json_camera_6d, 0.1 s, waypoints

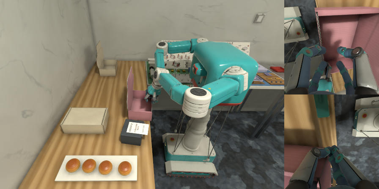R 85 16 1123, -19 78 59, 63 56 -53, 0, tips 0 -7 123, 8 0 128, 0 -1 125, -23 0 121. L 52 30 941, -25 63 74, -77 33 -54, 37, tips 0 25 123, 25 0 123, 0 -25 123, -25 0 123. Base. Camera 692, 3 -81 -59
{"right": {"position": [0.085, 0.016, 1.123], "rotation": [0.749, -0.274, 0.603, 0.633, 0.561, -0.532], "gripper": 0.000, "thumb": [0.000, -0.007, 0.123], "index": [0.008, 0.000, 0.128], "middle": [0.000, -0.001, 0.125], "ring": [-0.023, 0.000, 0.121]}, "left": {"position": [0.052, 0.030, 0.941], "rotation": [0.589, 0.702, -0.402, -0.769, 0.334, -0.544], "gripper": 0.037, "thumb": [0.000, 0.025, 0.123], "index": [0.025, 0.000, 0.123], "middle": [0.000, -0.025, 0.123], "ring": [-0.025, 0.000, 0.123]}, "base": [0.000, 0.000, 0.000]}

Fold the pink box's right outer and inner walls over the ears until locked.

{"right": {"position": [0.085, 0.016, 1.123], "rotation": [0.749, -0.264, 0.608, 0.633, 0.557, -0.537], "gripper": 0.000, "thumb": [0.000, 0.001, 0.118], "index": [-0.015, 0.000, 0.117], "middle": [0.000, -0.016, 0.116], "ring": [-0.020, 0.000, 0.120]}, "left": {"position": [0.082, 0.055, 0.926], "rotation": [0.581, 0.700, -0.416, -0.744, 0.251, -0.619], "gripper": 0.037, "thumb": [0.000, 0.025, 0.123], "index": [0.025, 0.000, 0.123], "middle": [0.000, -0.025, 0.123], "ring": [-0.025, 0.000, 0.123]}, "base": [0.001, 0.000, 0.000]}
